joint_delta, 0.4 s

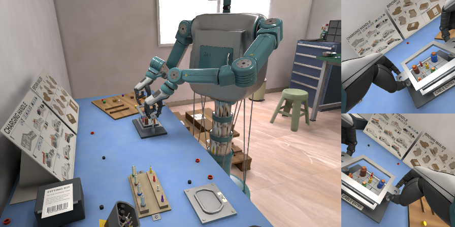R joints 4 28 -18 128 4 -89 58, 412 -244 108, 8 16 -98, 89 -45 0, 12, tips 15 28 124, 15 64 125, 7 45 63. L joints 66 9 -86 81 40 -54 57, 493 -82 107, -8 -15 -98, -89 45 0, 12, tips 15 -28 124, 15 -64 125, 7 -45 62. Torso joints 424. Base. Camera 1182 685 554, -67 -63 -39, -68 73 -2

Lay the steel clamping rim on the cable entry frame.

R477496495467481551507488t501516495i503484495m500500500 L477487493460485533487488t501485495i502515495m500500500
